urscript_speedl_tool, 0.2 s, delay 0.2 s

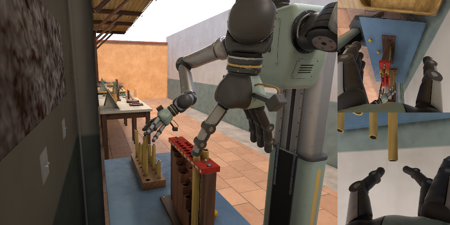R -108 293 1023, -80 58 -15, 23 6 -97, 39, tips 0 -29 145, 23 100 131, 0 27 146, -23 100 131. L 127 151 426, -4 99 16, -95 1 -30, 126, tips 0 76 145, 23 -74 147, 0 -74 147, -23 -74 147. Base. Camera 567, 0 20 98, 100 0 0

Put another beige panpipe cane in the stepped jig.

speedl(in_tool([-0.010, -0.005, -0.006, -0.28, 0.09, -0.64]), a=5) # right
rq_move(177) # right
set_thumb([0.000, 0.000, 0.000]) # right
set_index([0.000, 0.000, 0.000]) # right
set_middle([0.000, 0.000, 0.000]) # right
set_ring([0.000, 0.000, 0.000]) # right
speedl(in_tool([-0.002, -0.001, -0.001, 0.00, 0.00, 0.00]), a=5) # left
rq_move(0) # left
set_thumb([0.000, 0.000, 0.000]) # left
set_index([0.000, 0.000, 0.000]) # left
set_middle([0.000, 0.000, 0.000]) # left
set_ring([0.000, 0.000, 0.000]) # left
set_base([0.000, 0.000, 0.00])
